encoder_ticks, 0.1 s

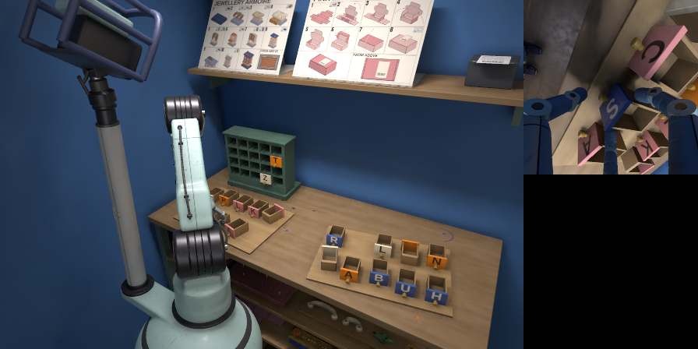R joints -49 36 116 -54 22 101, 357 336 46, 31 -1 -95, 95 -4 31, 71, tips 0 -44 147, 37 22 146, -38 22 146. Torso joints 307. Base. Camera -458 -532 871, 71 52 -47, 56 -82 -6
1493,2452,3363,1435,2297,3193,71,0,-44,147,37,22,146,-38,22,146,307,0,0,2048

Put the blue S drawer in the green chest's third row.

1493,2454,3364,1429,2295,3199,72,0,-44,147,37,22,146,-38,21,146,307,0,0,2048
